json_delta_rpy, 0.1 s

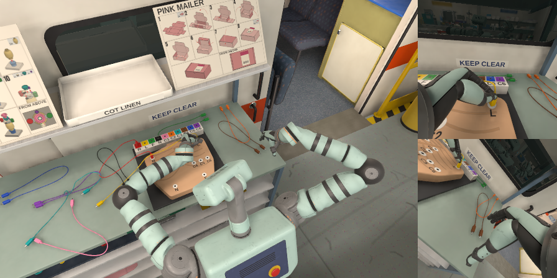R 439 -316 141, 0 0 -100, 100 0 0, 81, tips 13 -10 103, 18 89 104, 3 90 105. L 672 -65 86, 25 -73 -64, -96 -27 -7, 0, tips 16 -34 104, 15 -44 105, 6 -37 56. Base. Camera -134 243 1096, 58 -27 -76, -44 -90 -2

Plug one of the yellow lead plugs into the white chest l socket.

{"left": {"position": {"x": -0.5, "y": 0.3, "z": 0.8}, "grip": 0.19, "thumb": {"thumb_x": 0.3, "thumb_y": 2.7, "thumb_z": -0.1}, "index": {"index_x": -0.1, "index_y": -2.3, "index_z": -0.3}}}
